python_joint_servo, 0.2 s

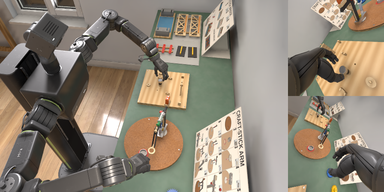R joints 134 72 -124 102 -57 64 147, 483 -305 227, 0 0 -100, 56 83 0, 31, tips 13 17 104, 20 61 105, 5 60 105, -8 34 56, -18 33 50. L joints 109 82 -119 117 84 -43 6, 470 315 75, 0 0 -100, -87 50 0, 40, tips 12 -13 105, 19 -66 105, 5 -65 105, -8 -34 55, -18 -32 50. Torso joints 655. Base. Camera 604 -599 1014, -16 62 -77, 98 20 -5
right.servo_j([2.339, 1.263, -2.156, 1.775, -0.992, 1.117, 2.565])
right.gripper.move(0.031)
right.move_thumb(0.013, 0.017, 0.104)
right.move_index(0.020, 0.061, 0.105)
right.move_middle(0.005, 0.060, 0.105)
right.move_ring(-0.008, 0.034, 0.056)
right.move_little(-0.018, 0.033, 0.050)
left.servo_j([1.902, 1.437, -2.076, 2.043, 1.459, -0.751, 0.113])
left.gripper.move(0.040)
left.move_thumb(0.012, -0.013, 0.105)
left.move_index(0.019, -0.066, 0.105)
left.move_middle(0.005, -0.065, 0.105)
left.move_ring(-0.008, -0.034, 0.055)
left.move_little(-0.018, -0.032, 0.050)
torso.move(0.655)
base.move(0.000, 0.000, 0.000)

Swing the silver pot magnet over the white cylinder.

right.servo_j([2.339, 1.263, -2.157, 1.776, -0.993, 1.116, 2.565])
right.move_index(0.020, 0.061, 0.106)
right.move_ring(-0.008, 0.034, 0.055)
right.move_little(-0.018, 0.033, 0.049)
left.servo_j([1.892, 1.435, -2.081, 2.043, 1.445, -0.738, 0.121])
left.move_middle(0.005, -0.066, 0.105)
left.move_little(-0.017, -0.032, 0.049)
